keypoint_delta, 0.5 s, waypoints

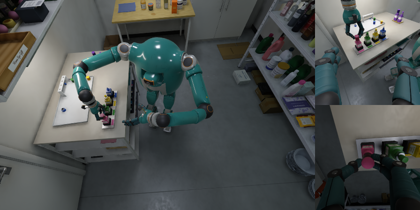R -432 889 470, 1 100 0, -5 0 100, 19, tips 0 -19 145, 12 17 145, -12 17 146. L -187 778 417, -77 47 43, 52 8 85, 126, tips 0 75 145, 12 -74 147, -12 -74 147. Base. Camera 1874, -4 85 52, 100 5 0

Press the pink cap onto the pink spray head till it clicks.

R499500500501500490500500510t500495500i500505500m500505500 L499498499501501501501501501 B500500500
